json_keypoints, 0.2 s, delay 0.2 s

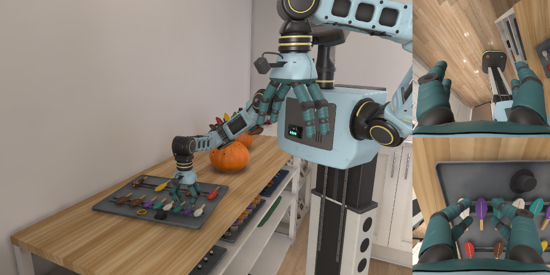R 408 -296 58, 0 0 -100, 62 -79 0, 31, tips 19 -24 131, 19 24 131, -19 24 131, -19 -24 131. L 449 239 457, 0 0 -100, 0 -100 0, 112, tips 19 66 131, 19 -66 131, -19 -66 131, -19 66 131. Base. Camera 907 668 587, -51 -82 -25, -85 53 -1
{"right": {"points": [407.8, -295.9, 177.5, 391.7, -275.5, 57.6, 423.3, -315.9, 57.5], "thumb": [19.0, -23.7, 131.3], "index": [18.6, 23.8, 131.5], "middle": [-18.6, 24.4, 131.1], "ring": [-18.6, -23.8, 131.0]}, "left": {"points": [449.5, 239.1, 577.3, 449.3, 173.2, 457.3, 449.2, 304.9, 457.3], "thumb": [18.6, 66.1, 131.0], "index": [18.6, -66.1, 131.0], "middle": [-18.6, -66.1, 131.0], "ring": [-18.6, 66.1, 131.0]}, "base": [0.0, 0.0, 0.000]}

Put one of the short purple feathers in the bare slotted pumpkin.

{"right": {"points": [407.6, -295.2, 144.2, 392.3, -275.3, 24.1, 423.8, -315.5, 24.3], "middle": [-18.6, 23.9, 130.9]}, "left": {"points": [449.6, 239.3, 577.3, 449.5, 173.3, 457.4, 449.4, 305.0, 457.2]}, "base": [0.0, -0.1, 0.000]}
